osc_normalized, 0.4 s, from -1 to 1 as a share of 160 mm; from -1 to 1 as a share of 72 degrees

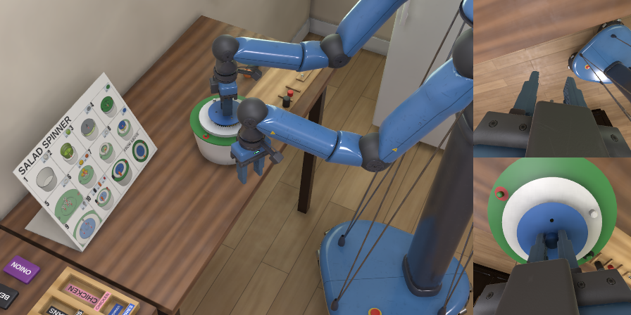R 589 -160 156, 0 0 -100, 13 -99 0, 20. L 541 118 177, 0 0 -100, -86 -51 0, 41. Base. Camera 651 1219 1458, -5 -67 -74, -100 6 0

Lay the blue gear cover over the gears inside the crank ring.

[0.005, 0.003, -0.063, 0.000, 0.003, 0.000, 1.00, 0.000, 0.000, 0.000, 0.000, 0.000, 0.000, 0.13, 0.000, 0.000, 0.000]
